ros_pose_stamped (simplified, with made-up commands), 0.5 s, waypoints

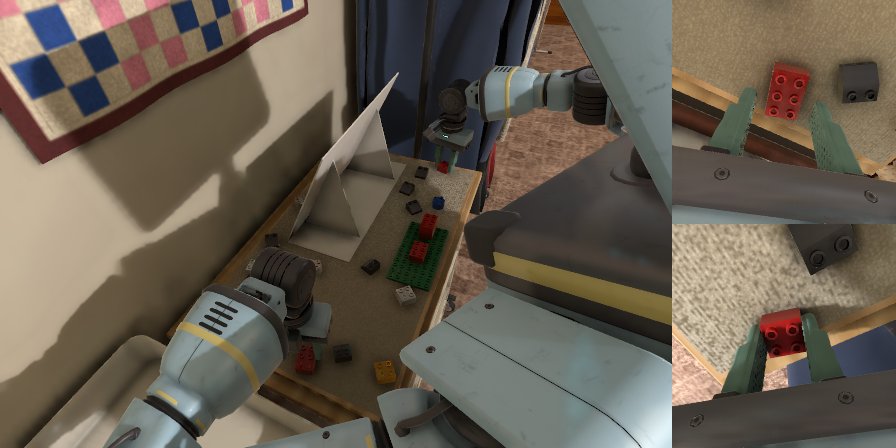R 645 -329 30, 0 1 -100, 97 26 0, 30. L 371 303 60, 0 0 -100, -69 -72 0, 46. Base. Camera 51 396 668, 63 -36 -69, -55 -83 -7
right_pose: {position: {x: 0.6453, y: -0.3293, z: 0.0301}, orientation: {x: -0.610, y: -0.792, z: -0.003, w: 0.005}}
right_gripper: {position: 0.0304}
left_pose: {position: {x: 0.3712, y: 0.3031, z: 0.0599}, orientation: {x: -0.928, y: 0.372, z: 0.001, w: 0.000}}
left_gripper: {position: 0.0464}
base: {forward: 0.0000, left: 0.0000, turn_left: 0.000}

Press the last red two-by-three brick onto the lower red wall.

right_pose: {position: {x: 0.6455, y: -0.3294, z: 0.0292}, orientation: {x: -0.610, y: -0.792, z: -0.003, w: 0.004}}
right_gripper: {position: 0.0003}
left_pose: {position: {x: 0.3707, y: 0.3027, z: 0.0312}, orientation: {x: -0.928, y: 0.372, z: 0.002, w: 0.001}}
base: {forward: 0.0000, left: -0.0002, turn_left: 0.000}
